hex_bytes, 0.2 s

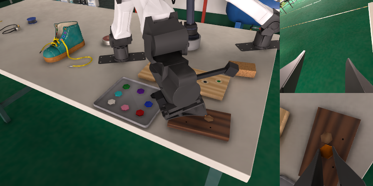R 144 395 394, 37 93 9, 13 4 -99, 22. L 536 312 614, -11 29 -95, -79 56 26, 75. Camera 448, -4 64 77, 100 6 0

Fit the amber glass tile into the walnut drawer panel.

8728068908257527ADD71800800800800800800000
